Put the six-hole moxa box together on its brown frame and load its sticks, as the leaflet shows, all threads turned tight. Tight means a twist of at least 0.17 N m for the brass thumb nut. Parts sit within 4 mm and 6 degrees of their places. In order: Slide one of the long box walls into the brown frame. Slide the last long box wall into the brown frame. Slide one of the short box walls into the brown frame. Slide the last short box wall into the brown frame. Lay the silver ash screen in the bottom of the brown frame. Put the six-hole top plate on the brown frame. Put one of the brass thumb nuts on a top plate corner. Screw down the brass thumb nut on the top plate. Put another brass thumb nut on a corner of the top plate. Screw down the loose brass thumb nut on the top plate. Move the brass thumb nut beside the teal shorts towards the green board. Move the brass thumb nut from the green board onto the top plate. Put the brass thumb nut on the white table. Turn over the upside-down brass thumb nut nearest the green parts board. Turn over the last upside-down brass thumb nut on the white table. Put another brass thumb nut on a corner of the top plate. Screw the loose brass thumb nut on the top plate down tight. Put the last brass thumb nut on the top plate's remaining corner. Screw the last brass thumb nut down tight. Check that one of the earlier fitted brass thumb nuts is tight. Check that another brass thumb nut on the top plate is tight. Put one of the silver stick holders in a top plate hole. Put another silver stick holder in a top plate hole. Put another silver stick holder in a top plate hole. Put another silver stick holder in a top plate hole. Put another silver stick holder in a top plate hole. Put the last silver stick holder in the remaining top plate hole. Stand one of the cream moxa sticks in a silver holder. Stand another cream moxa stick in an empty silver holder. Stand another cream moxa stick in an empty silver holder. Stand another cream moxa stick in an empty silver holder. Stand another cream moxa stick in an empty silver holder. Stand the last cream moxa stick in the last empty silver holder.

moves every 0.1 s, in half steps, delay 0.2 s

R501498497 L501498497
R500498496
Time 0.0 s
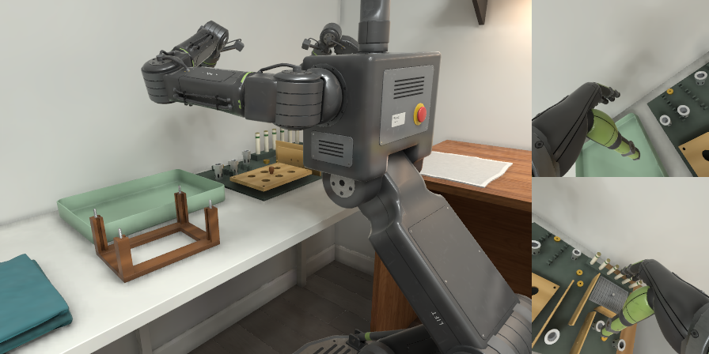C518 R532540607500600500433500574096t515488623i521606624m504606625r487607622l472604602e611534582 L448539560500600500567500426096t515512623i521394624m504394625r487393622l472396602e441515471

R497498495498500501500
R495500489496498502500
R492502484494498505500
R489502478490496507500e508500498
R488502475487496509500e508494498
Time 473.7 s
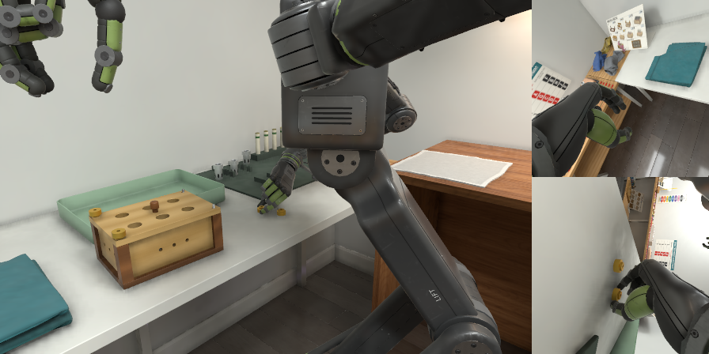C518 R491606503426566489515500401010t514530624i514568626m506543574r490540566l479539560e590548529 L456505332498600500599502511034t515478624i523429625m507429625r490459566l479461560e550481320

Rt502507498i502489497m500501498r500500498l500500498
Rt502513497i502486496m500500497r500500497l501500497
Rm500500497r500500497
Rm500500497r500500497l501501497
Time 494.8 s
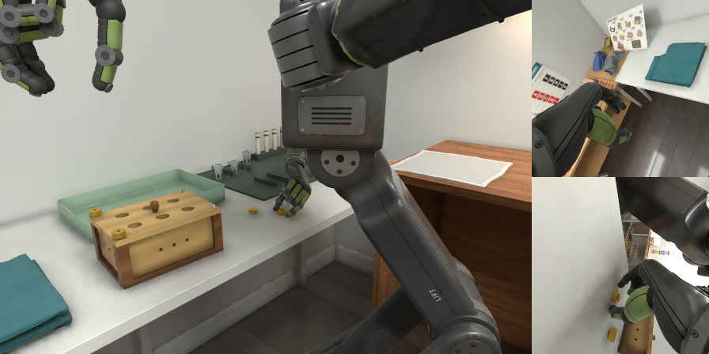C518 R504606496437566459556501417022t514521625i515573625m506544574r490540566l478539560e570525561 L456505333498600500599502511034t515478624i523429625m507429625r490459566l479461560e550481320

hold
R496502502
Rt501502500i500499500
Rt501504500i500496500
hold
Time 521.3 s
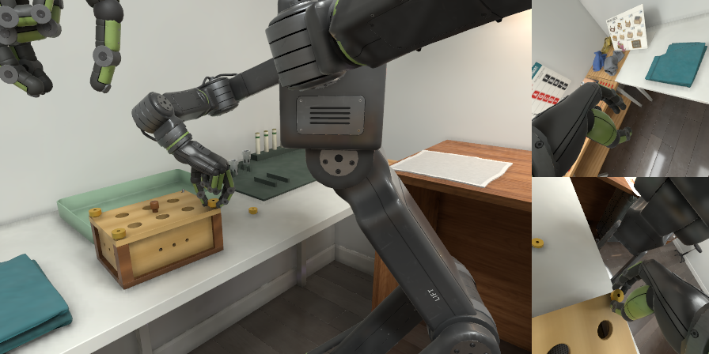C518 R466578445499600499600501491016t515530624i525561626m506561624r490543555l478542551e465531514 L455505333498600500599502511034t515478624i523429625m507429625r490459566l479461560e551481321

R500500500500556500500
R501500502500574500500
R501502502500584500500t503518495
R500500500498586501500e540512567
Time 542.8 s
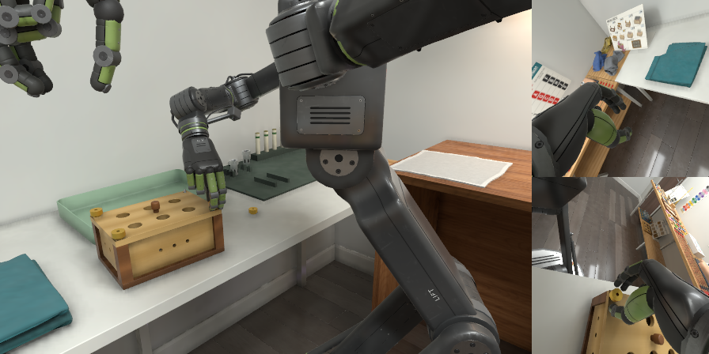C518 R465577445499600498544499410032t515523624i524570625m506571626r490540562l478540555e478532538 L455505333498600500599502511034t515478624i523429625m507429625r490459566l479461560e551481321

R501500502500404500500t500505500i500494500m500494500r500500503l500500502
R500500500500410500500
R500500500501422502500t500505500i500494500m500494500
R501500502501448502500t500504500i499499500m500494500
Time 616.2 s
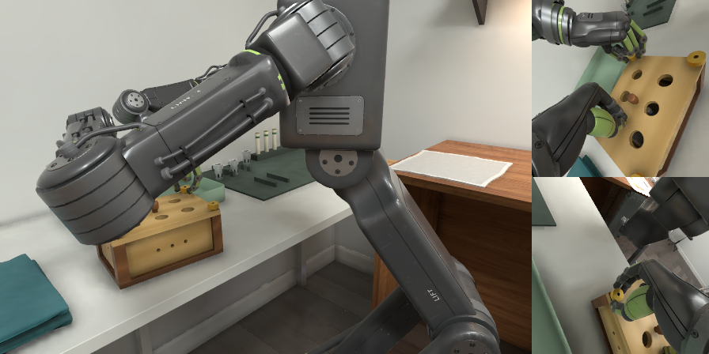C518 R444578471499600499598500480020t515530624i524566625m506564626r490540566l479539559e468524528 L426579437500600502505502400000t513457623i518450625m504452624r490457556l478459551e453534343

R502500504500578500500t502516495i499491497m499491496l501500497
R501500502500590500500t502515496i499492498r500500497e547508564
R501500502500592500500r500500497l501501497
R503498501498592501500r500500497
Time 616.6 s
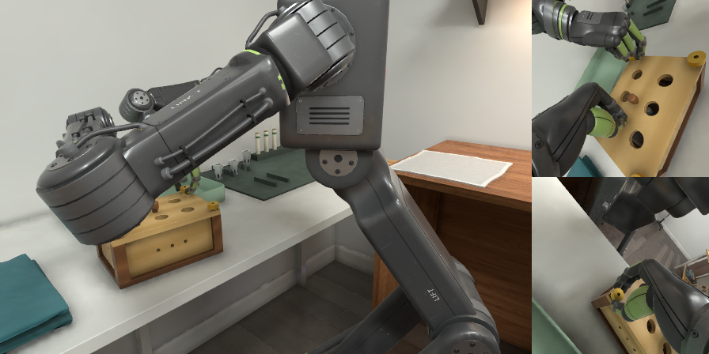C518 R444578471499600499585500448017t514531624i524564625m506563625r490540564l479539557e473526534 L426579437500600502505502400000t513457623i518450625m504452624r490457556l478459551e453534343

R503500501499590503500r500500497l500500498
R503500501501590502500r500500497l500500498e556496555
R502500499500590500500
R502500499498590501500
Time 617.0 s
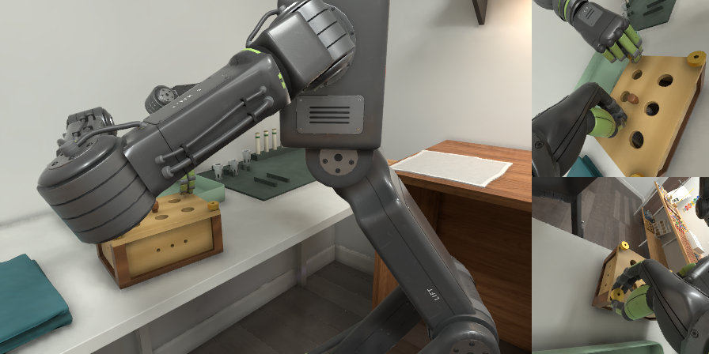C518 R444578472499600499532500405017t515531624i524564625m505563625r490540560l479540554e485528548 L426579437500600502505502400000t513457623i518450625m504452624r490457556l478459551e454534343

R502500499498588501500t504515495r500501498l500501498e547510528
R502500499500588500500e545542509
R502500499500590500500e538558495
R503500496500590500500t506515495m501494498r499502499l500501499
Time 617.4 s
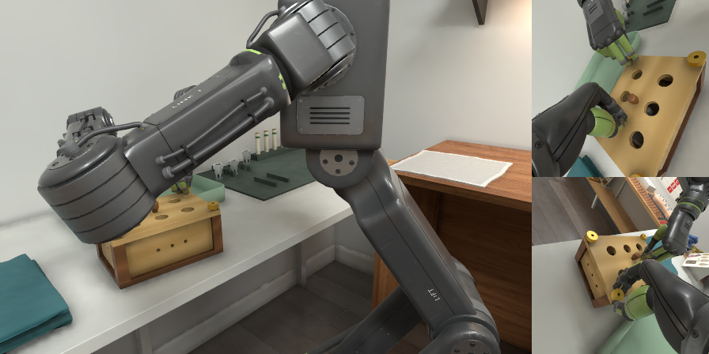C518 R445578472499600499466498406017t513531624i524563625m505563625r491540558l479540552e495527556 L426579437500600502505502400000t513457623i518450625m504452624r490457556l478459551e453534343

R503500496500590500500
R501498497500582500500t510515496m500494498
R501498497501570502500
R502498495500544500500
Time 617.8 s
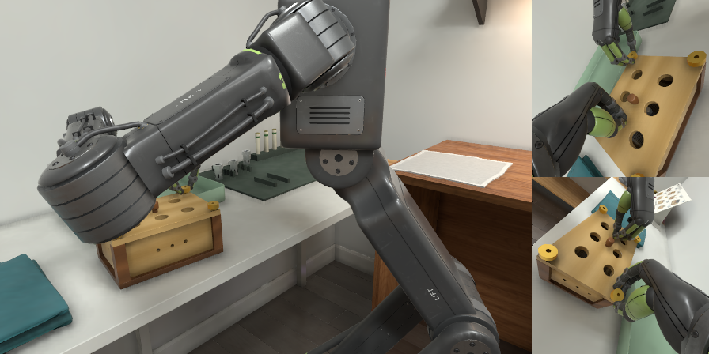C518 R445578472499600498415498447016t509531623i524563625m507563625r490542556l478541551e501539554 L426579437500600502505502400000t513457623i518450625m504452624r490457556l478459551e453534343

Rt512515496i498493498r500501500
R502498495502502499500
hold
Rt511512497i499494498m500497499
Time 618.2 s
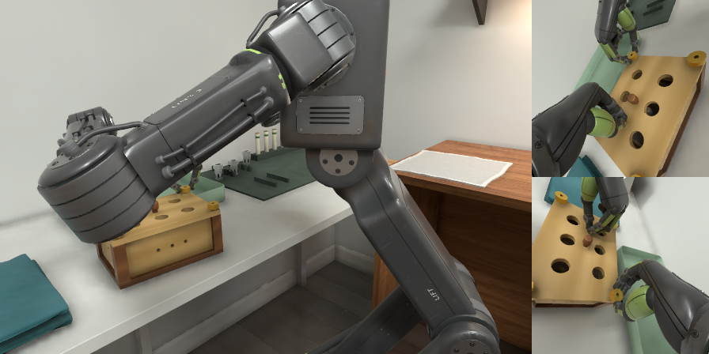C518 R445578472498600497402498478015t510532623i524563625m506561624r490542556l478542551e499545548 L426579437500600502505502400000t513457623i518450625m504452624r490457556l478459551e453534343

Rt504505499i500498499m500499499
Rt500499500i500501500m500501500
Rt500497500i500503500m500503500
Rt501495500i500505500m500505500
Rt504494500i500505500m500508500r500500503l500499501
Rt506494501m500506501r500500504l500498505
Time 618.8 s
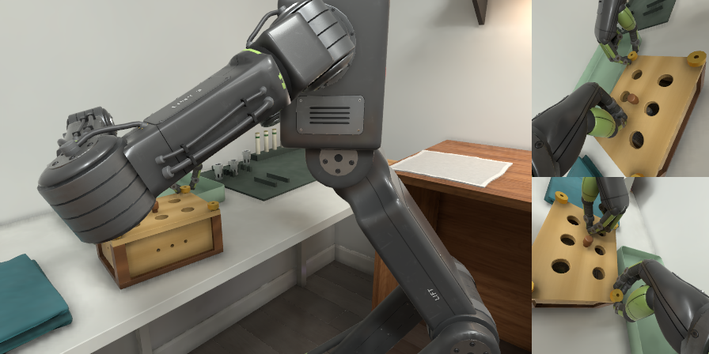C518 R445578472498600498402498478019t508530624i524565625m506562624r490543556l478542551e499545548 L426579437500600502505502400000t513457623i518450625m504452624r490457556l478459551e453534343

Rt504497501r500499504l500499504
R503500501500496500500r500496505l501499506
R503500501502462499500t501501500r500497504
R501498502502424499500r500499504l501499504
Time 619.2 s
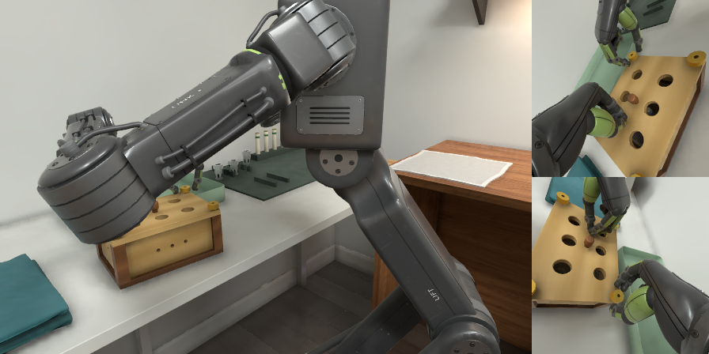C518 R445578471498600498402498478032t514523624i524570625m506570625r490543560l478540554e499545548 L426579437500600502505502400000t513457623i518450625m504452624r490457556l478459551e453534343

R499498503500408500500r500500502l500500502
R501496502498408501500e495440531
R500496500498438501500r500500501
R498496501498476501500
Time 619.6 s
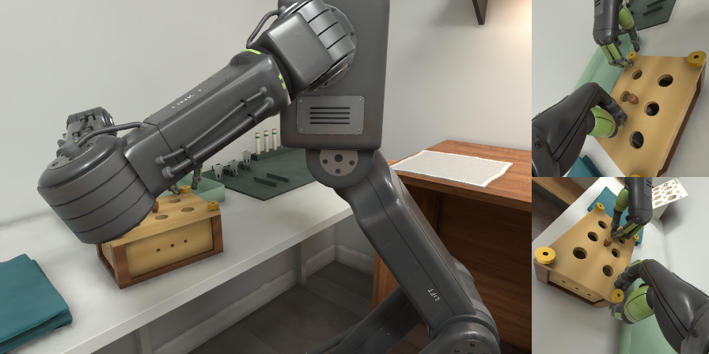C518 R445578472499600499423499437031t515524624i524570625m506570625r490540565l479539559e500537554 L426579437500600502505502400000t513457623i518450625m504452624r490457556l478459551e453534343

hold
hold
hold
hold
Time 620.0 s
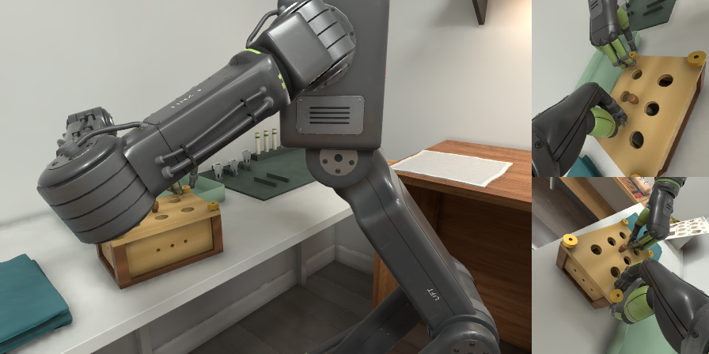C518 R444578472498600499443498418031t515524624i524570625m506570625r490540566l479539560e499532556 L426579437500600502505502400000t513457623i518450625m504452624r490457556l478459551e453534343

hold
R503500501
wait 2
R502500499
Rt500505500i500495500m500495500
R502500499i500491500
Rt500505500i500496500m500495500
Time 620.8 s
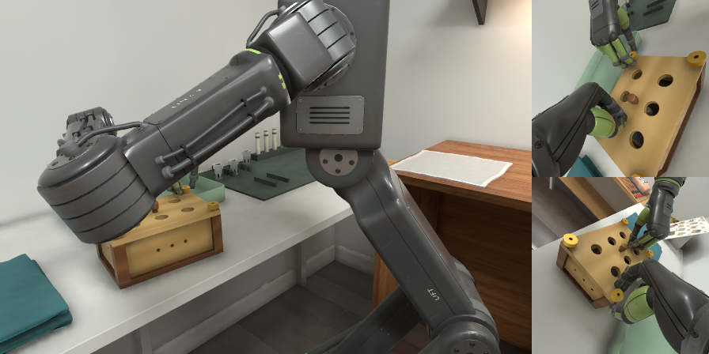C518 R445578472498600498443498418031t515524624i524569625m506570625r490540566l479539560e499532557 L426579437500600502505502400000t513457623i518450625m504452624r490457556l478459551e453534343

Rt500504500i500496500m500495500
Rt500502500i500501500
Rt501511497i499494498m500495498r500501499l500500499
Rt503523492i498488496m500491495r500500497l501500497
Rt503523491i498488496m500490495
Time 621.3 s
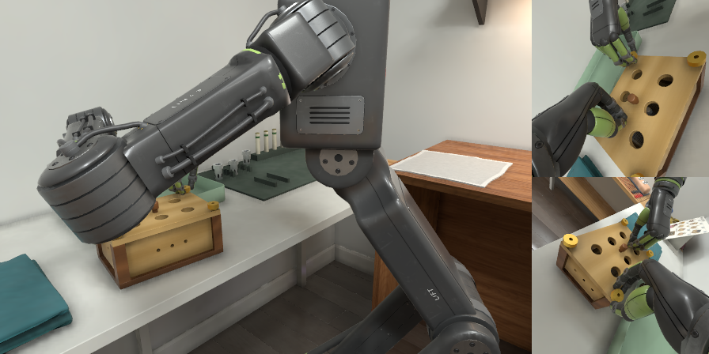C518 R445578472498600498443498418020t515529625i524564626m506563626r490540566l479539560e499532557 L426579437500600502505502400000t513457623i518450625m504452624r490457556l478459551e453534343

Ri498488497m500490496r500500497l501501497
R502498499500510500500t502522492i498487496r500500497l501500498
R502498499500522500500m499489496r500500497l500500498
R502498499502532499500t502523492m499489495r500500497l500500498e501508497
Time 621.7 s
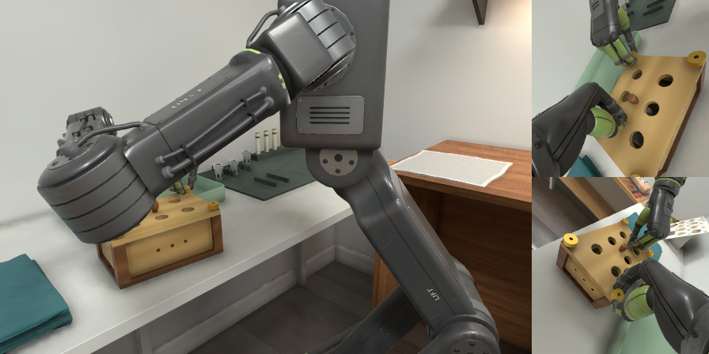C518 R445578472498600498443498418017t516531624i524563625m506563625r490540563l479540556e499532557 L426579437500600502505502400000t513457623i518450625m504452624r490457556l478459551e453534343

R502498499502540499500l500500498
R500498500500544500500r500501497l500501498
R500498500500544500500t506522492l500501498
R501498502500544500500t508524491m500488495
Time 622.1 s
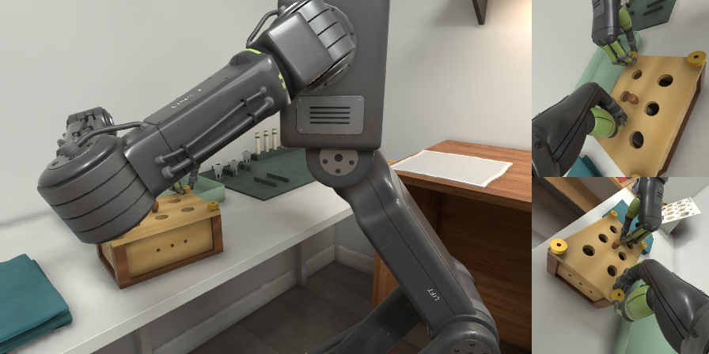C518 R445578471499600499426498433016t512531624i524561625m506563625r490540559l479540554e500535556 L426579437500600502505502400000t513457623i518450625m504452624r490457556l478459551e453534343

R499498503500544500500t510525491m500487494r499501499l500501499
R499498503500542500500
R501498502503538501500t512523491r500501499l500501499
R501498502503524501500
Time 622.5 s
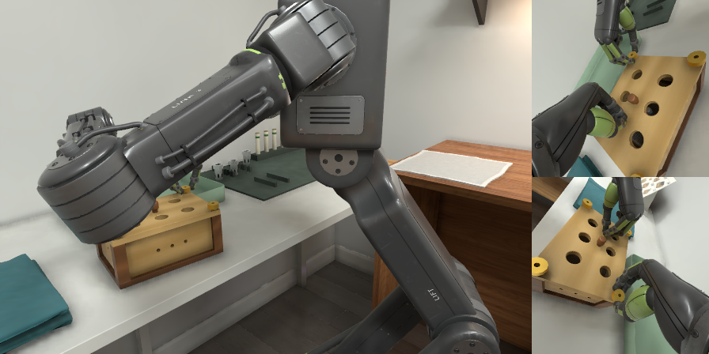C518 R445578471499600498408498461015t509532623i524560625m507563625r490541557l478541552e499540552 L426579437500600502505502400000t513457623i518450625m504452624r490457556l478459551e453534343

R501498502500510500500t513522493i497491497m498487495r500502499
hold
Rt514521493m499488495
Rt510516495i498491497m500493497
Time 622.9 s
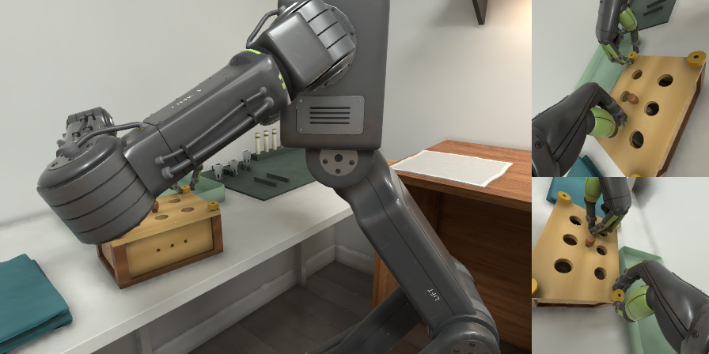C518 R445578471498600498402498478015t510532623i524561625m506563625r490543556l478542551e498544549 L426579437500600502505502400000t513457623i518450625m504452624r490457556l478459551e453534343

Rt502506499i500496499m500499500
Rt498499500i501500500m500503501r500499500
Rt498497500i500502500m500505501
Rt499495499i500504499m500507500
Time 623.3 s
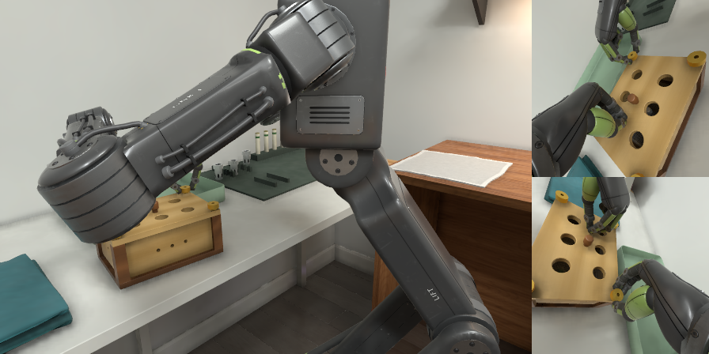C518 R445578472498600498402498478016t511531624i525563625m505561625r490543556l478542551e498544549 L426579437500600502505502400000t513457623i518450625m504452624r490457556l478459551e453534343

Rt503493500i499506500m501508500r500500503l500498504
Rt504495501m501504500r500499504l500499503
Rt504498501r500498507l501498506
R500498500500494500500r500500504l500500503
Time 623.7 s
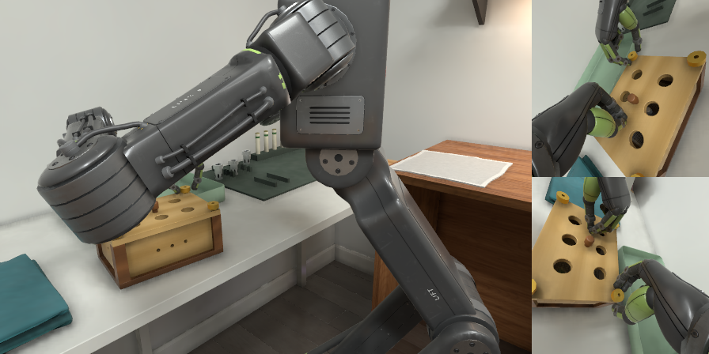C518 R445578471498600498402498478029t511525624i524568625m506570625r490542558l478541553e498544548 L426579437500600502505502400000t513457623i518450625m504452624r490457556l478459551e453534343

R500498500502466499500t502500500r500500504l500500503
R501498502502436499500t501500500r500500502l500500502
R502498504500422500500r500500502e509444540
R501496502498424501500r500500502
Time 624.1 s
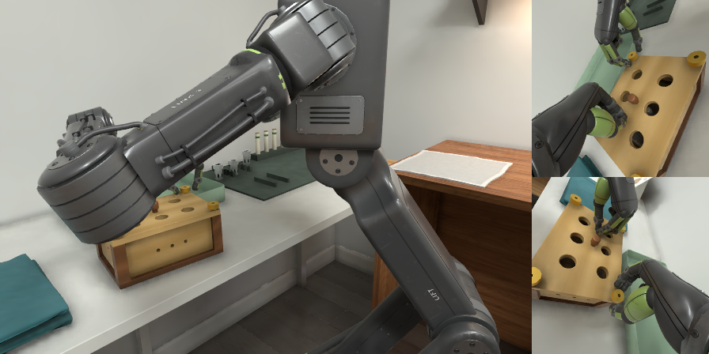C518 R445578471499600499408499461031t514524624i524570626m506570625r490541563l478540557e499542550 L426579437500600502505502400000t513457623i518450625m504452624r490457556l478459551e453534343

R500496500498452501500l501500501
Rr500499501
Rl500499501
Rl500499501
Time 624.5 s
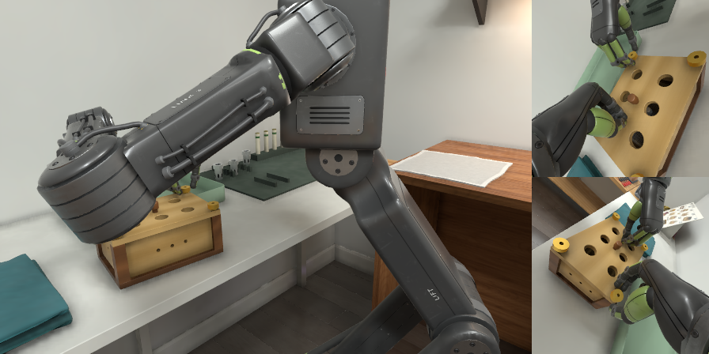C518 R445578472498600499433498426031t515524624i524570626m506570625r490541566l479540559e499533556 L426579437500600502505502400000t513457623i518450625m504452624r490457556l478459551e453534343

hold
R501500502
Rt500505500i500494500m500495500
hold
R502500499t500505500i500494500m500495500
Rt500504500i500495500m500495500
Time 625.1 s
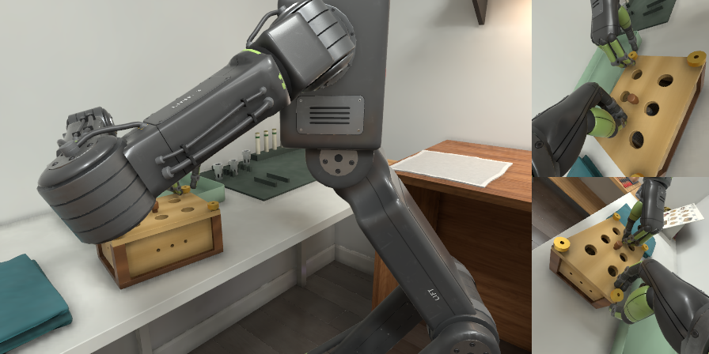C518 R445578472498600499433498426029t515525624i524569626m506569625r490540566l479539560e499533557 L426579437500600502505502400000t513457623i518450625m504452624r490457556l478459551e453534343

Rt500504500i500499500
Rt501506499i499496499m500497499l500500499
Rt502518494i498490496m500492496r500501498l500501498
Rt503524491i498486495m499489494r500500497l501500497
R500500500499500498500t502517494i498490497m500492496r500500497l501501497
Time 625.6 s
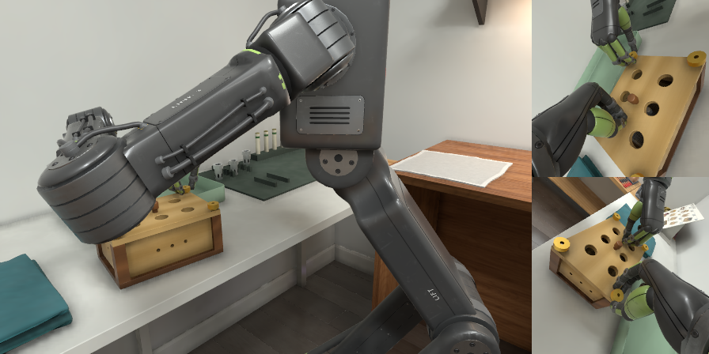C518 R445578472498600499433498426019t515530625i524564626m506563626r490540566l479539559e499533556 L426579437500600502505502400000t513457623i518450625m504452624r490457556l478459551e453534343

R500498500499508498500t502518494i498490497r500500497
R502498499500518500500t502520493i498489497m500492497r500500497l501500498
R502498499501526502500t502521492i498488496m499491496r500500497l500500498
R502498499500532500500t503522492i498488496m499490496r500500497l500500498
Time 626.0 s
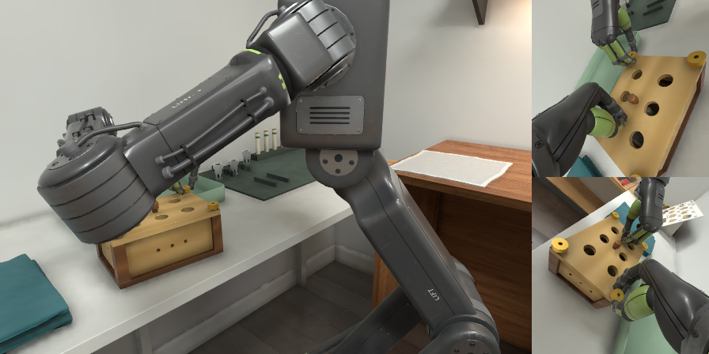C518 R445578472499600498430498429017t515531624i524563625m507563625r490540562l479540556e499533556 L426579437500600502505502400000t513457623i518450625m504452624r490457556l478459551e453534343

R500498500500536500500l500500498
R500498500500538500500t505522492i498488496r500501497l500501498
R500498500501536502500t507524491i498487496m500488495l500501498
R499498503503536501500t508526490i497487495m500487494
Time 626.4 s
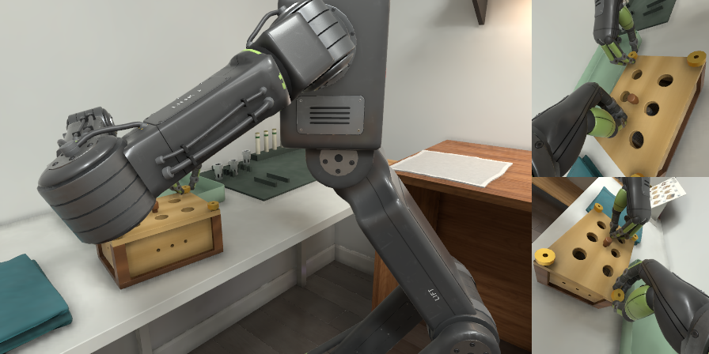C518 R445578471499600498414498448016t511531624i524562625m506563625r491540559l479540553e500537554 L426579437500600502505502400000t513457623i518450625m504452624r490457556l478459551e453534343

R499498503502536499500t510525491i497489496m500488495r499501499l500501499
R501498502500532500500t511523492
R499498503500520500500t512522492i498491496m499489495r499501499l500501499
R500498504t513520493i498492497r500502499
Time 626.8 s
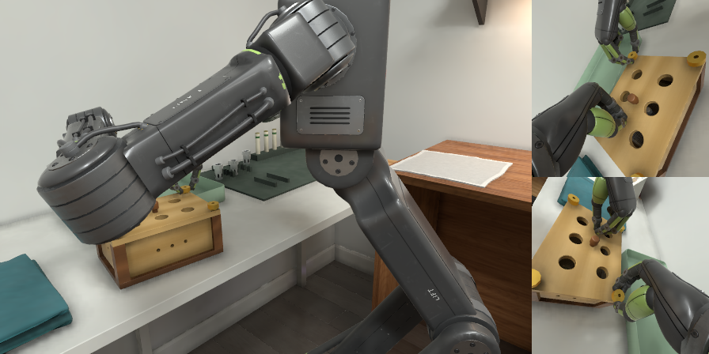C518 R445578471499600498404498472015t509532623i524560625m507563625r490541557l478541551e498542550 L426579437500600502505502400000t513457623i518450625m504452624r490457556l478459551e453534343

Rt513519493m499489495
Rt513519494m499490496
Rt512520493i497489496
Rt511521492i497487495
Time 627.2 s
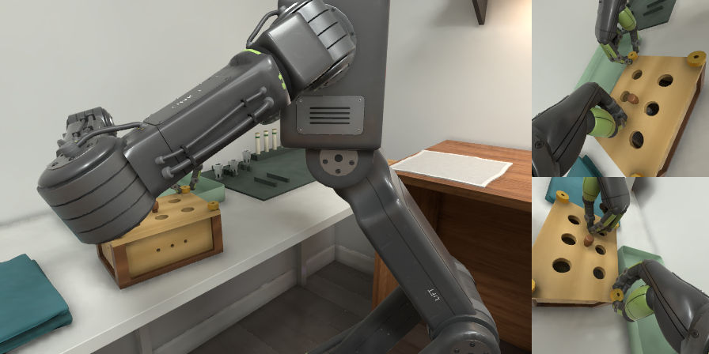C518 R445578472499600498402498478015t512532623i525562625m506561624r490543556l478542551e498543549 L426579437500600502505502400000t513457623i518450625m504452624r490457556l478459551e453534343

Rt505511497i499493498m500496499
Rt499500500i501500500m501500500
Rt500498500i500502500m500502500
R503498496t501496500i500504500m500504500
Rt502494500i500506500m500507500r500499502l500499501
Rt503494500i499505500m500508500r500496504l501497503
Rt502497501m500505501r500499505l500499504
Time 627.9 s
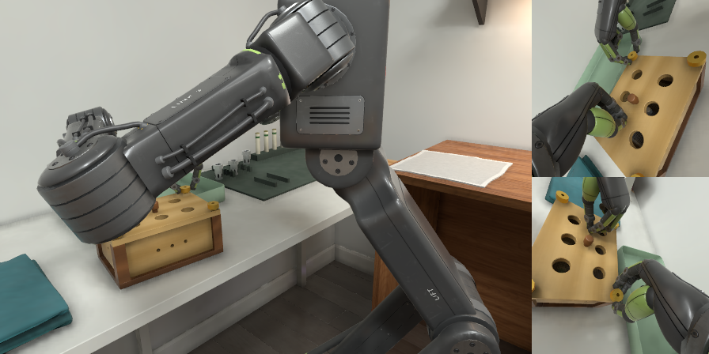C518 R445578472499600498402498478021t511529624i525565625m506563624r490543556l478542551e498543549 L426579437500600502505502400000t513457623i518450625m504452624r490457556l478459551e453534343

Rm500501501r500499503l500499503
R501498502500484500500t501500500r500501505l501499505
R501498502500452500500
R501498502500428500500t501500500l501500504e510448539
